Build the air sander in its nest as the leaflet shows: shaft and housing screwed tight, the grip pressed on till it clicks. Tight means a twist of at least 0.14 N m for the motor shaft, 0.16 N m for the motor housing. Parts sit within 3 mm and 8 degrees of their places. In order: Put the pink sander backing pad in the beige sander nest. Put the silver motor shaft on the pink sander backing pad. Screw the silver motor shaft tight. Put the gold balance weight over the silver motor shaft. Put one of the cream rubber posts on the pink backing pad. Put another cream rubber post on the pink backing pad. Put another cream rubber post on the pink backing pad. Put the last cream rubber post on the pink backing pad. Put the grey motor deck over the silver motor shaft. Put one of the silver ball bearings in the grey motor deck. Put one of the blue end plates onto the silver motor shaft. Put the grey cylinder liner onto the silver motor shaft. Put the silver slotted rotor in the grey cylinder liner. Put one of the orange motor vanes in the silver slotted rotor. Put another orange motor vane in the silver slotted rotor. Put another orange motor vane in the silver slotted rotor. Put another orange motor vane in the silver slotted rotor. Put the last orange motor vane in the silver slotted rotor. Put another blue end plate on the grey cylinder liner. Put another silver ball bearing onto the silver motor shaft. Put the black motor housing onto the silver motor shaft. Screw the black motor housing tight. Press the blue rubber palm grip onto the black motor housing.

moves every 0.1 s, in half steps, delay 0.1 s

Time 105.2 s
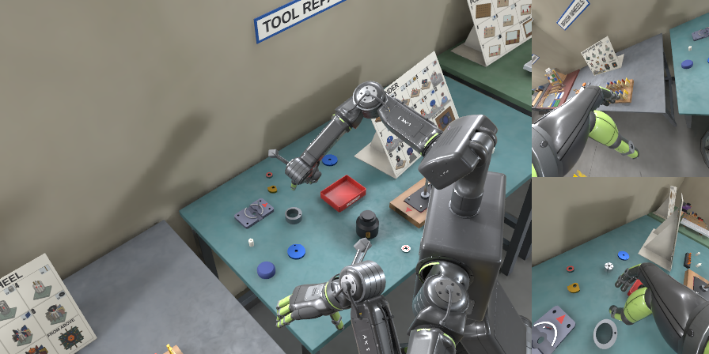C544 R493824578472594518553500585036t515521624i524572625m507572625r490540566l478539559e555746576 L499755405500600500594500467096t515512623i521394624m504394625r487393622l472396602e537756340

R439526565499464502500
R442534562499466502500
R446542555501468503500
R455550543501472503500
R467552533501478503500
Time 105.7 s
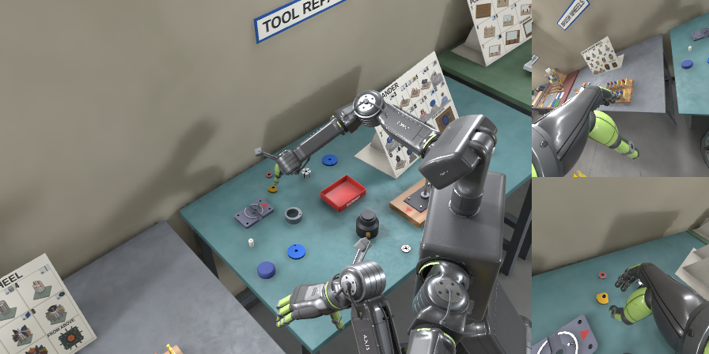C544 R477834594467594508524500597036t515521624i524572625m507572625r490540566l478539559e554756577 L499755405500600500594500467096t515512623i521394624m504394625r487393622l472396602e537756340

R483546519499484502500
R493534508499490502500
R499518502
hold
hold
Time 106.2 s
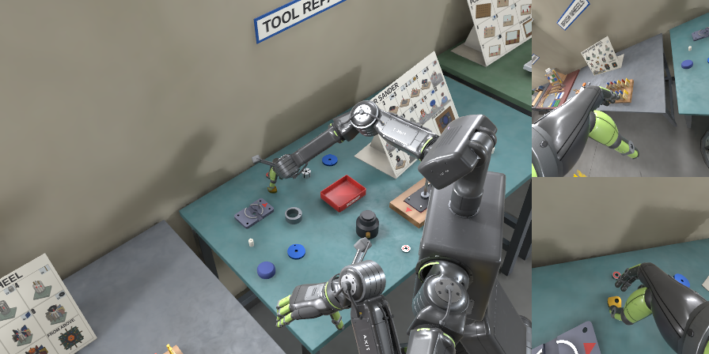C544 R473844598466594505514500599036t515521624i524572625m507572625r490540566l478539559e553762576 L499755405500600500594500467096t515512623i521394624m504394625r487393622l472396602e537756340

R501498498
hold
Rt500497501i499505501m499496498
Rt500487502i497516502m498483487
Rt500477501i495522501m499473469
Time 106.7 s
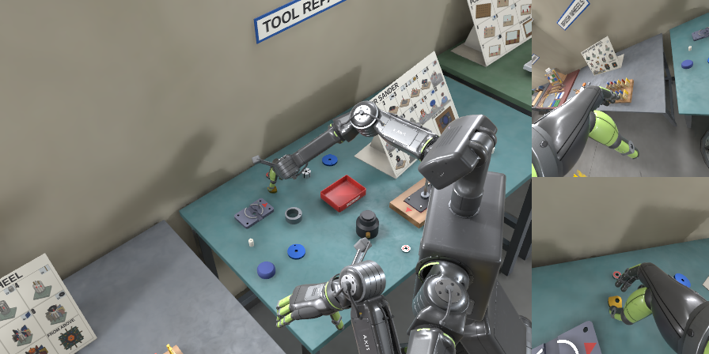C544 R473844597466594505514500599041t515516625i523579627m505565621r490540566l478539559e553762576 L499755405500600500594500467096t515512623i521394624m504394625r487393622l472396602e537756340

Rt501475499i495525498m500477460
Rt500479497i494518497m501489468
Rm501497483
hold
Rm500501495
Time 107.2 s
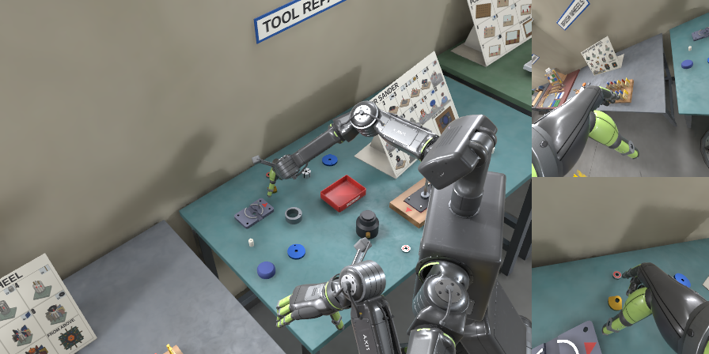C544 R473844597466594505514500599070t515489623i516604624m506543578r490540566l478539559e553762576 L499755405500600500594500467096t515512623i521394624m504394625r487393622l472396602e537756340

hold
hold
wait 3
Rt500512501i499493501
Rt500517500i499488501
Rt500515497i500489500
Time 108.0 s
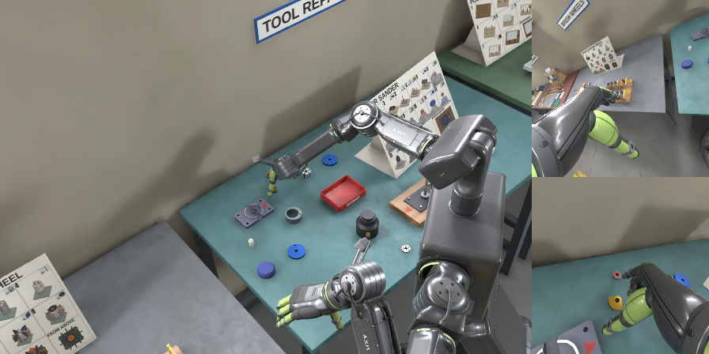C544 R473844597466594505514500599062t515494624i515599626m506544574r490540566l478539559e553762576 L499755405500600500594500467096t515512623i521394624m504394625r487393622l472396602e537756340

R502500501t500511492i500493498
R502508501t501512485i500491489
R503518499500498500500t501511486i501488482
R505530498t500505492i501490485e501530498
R505536498t500503497i500501502e497540497
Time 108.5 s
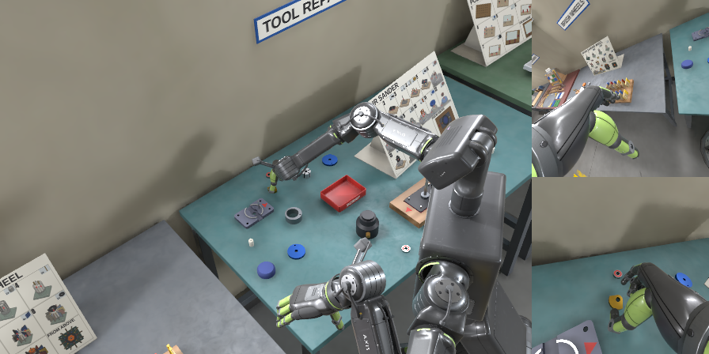C544 R473846597466594504514500599032t516515610i515581615m506544574r490540566l478539559e553763575 L499755405500600500594500467096t515512623i521394624m504394625r487393622l472396602e537756340

R504534501t500509497i500495500m500500498r500500498l501500498e494528492
R503526499t500503499i500499498m501500500r499500500l501500500e493518491
R502508501t500505499i501494494m500500498r500500498l500500499e495510496
R504504499t501506498i501493496m500500497r500500497l500500498
Rt501505499i502492496
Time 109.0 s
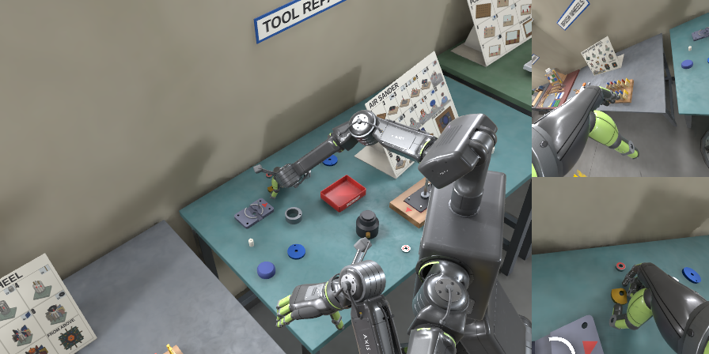C544 R473854597466594504513500599021t516522606i516574608m506544573r490540564l479539558e552769574 L499756405500600500594500467096t515512623i521394624m504394625r487393622l472396602e537756340

Rt500494501i500504500m500500503r500500502l500500502
Rt498491502r500500502l500499502
Rt499492501i498507501m500500503r500500502l500500502
R502500501t500497500i499502500r500500501
R502504501501500498500
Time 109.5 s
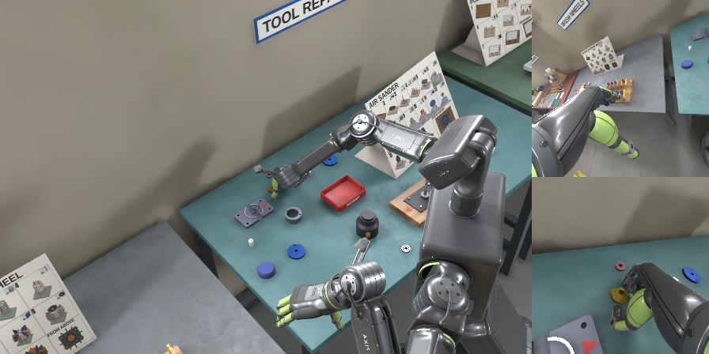C544 R473854597466594504513500599028t516517607i516576608m506544574r490540565l478539559e552769574 L499755405500600500594500467096t515512623i521394624m504394625r487393622l472396602e537756340

R502506501
R502508501
R502498501
hold
hold
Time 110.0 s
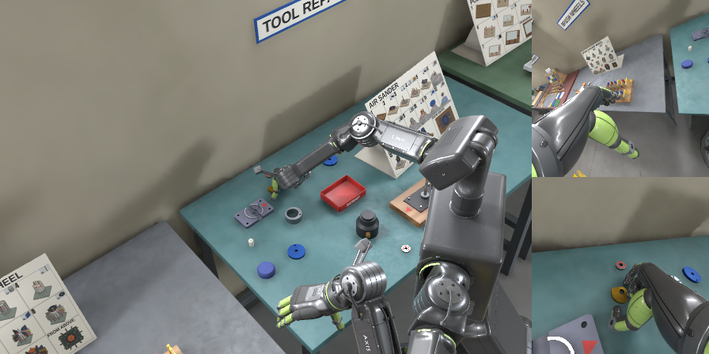C544 R474854597467594504513500599027t516517606i516576608m506544574r490540566l478539559e552770574 L499755405500600500594500467096t515512623i521394624m504394625r487393622l472396602e537756340

hold
hold
hold
R502488501
R502476501
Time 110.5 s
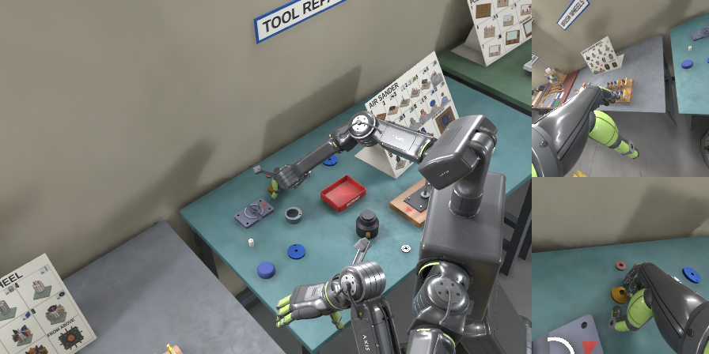C544 R473854597467594505513500599028t516517606i516576608m506544574r490540566l478539559e552770574 L499755405500600500594500467096t515512623i521394624m504394625r487393622l472396602e537756340

R502470501499502502500
R503472499
R503482499
hold
R502498501
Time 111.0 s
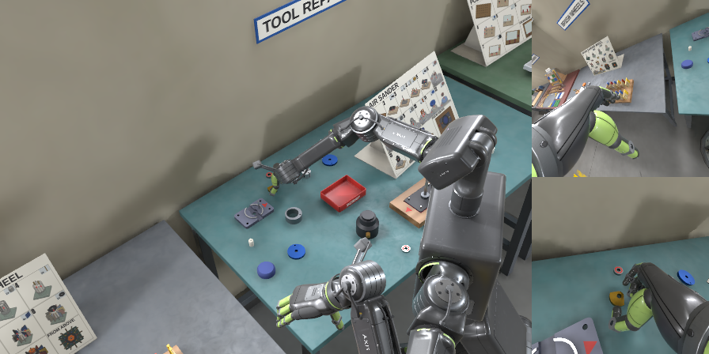C544 R473848597466594505514500599028t516517606i516576608m506544574r490540566l478539559e553766575 L499755405500600500594500467096t515512623i521394624m504394625r487393622l472396602e537756340

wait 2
R502502501
R502508501
R502510501
R501510503
R503510503
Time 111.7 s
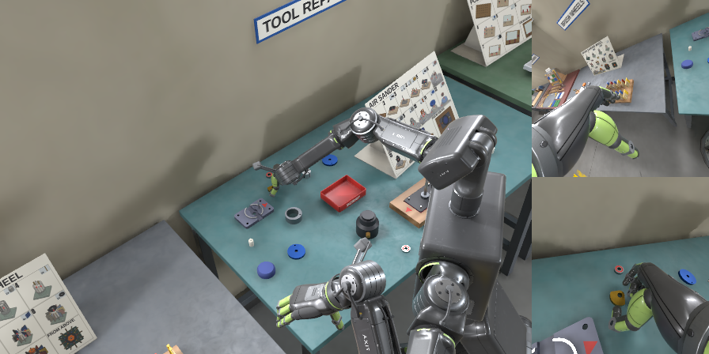C544 R473850597466594505514500599028t516517606i516576608m506544574r490540566l478539559e553767575 L499755405500600500594500467096t515512623i521394624m504394625r487393622l472396602e537756340

R503510503
R502508501
R502508501
R502510501
R502510501
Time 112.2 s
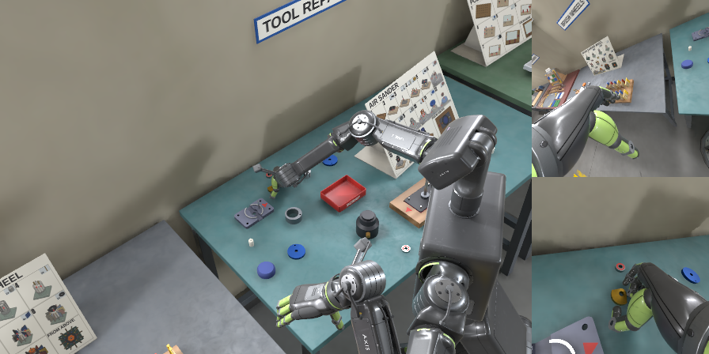C544 R473853597466594505514500599028t516517606i516576608m506544574r490540566l478539559e552770574 L499755405500600500594500467096t515512623i521394624m504394625r487393622l472396602e537756340

R502510501
R502498501
hold
hold
hold
